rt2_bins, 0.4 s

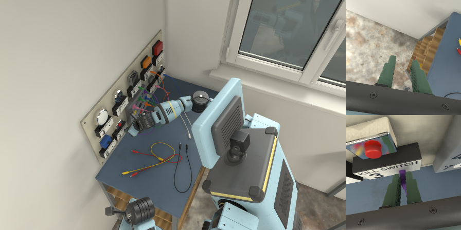R 742 -49 127, 67 2 -74, 2 -100 0, 11. L 450 416 293, 41 9 -91, 18 -98 -1, 28. Base. Camera 177 586 1279, 25 -57 -78, -91 -42 1

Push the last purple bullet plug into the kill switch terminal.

0 128 128 128 128 128 128 197 128 128 128 128 128 128 190 128 128 128
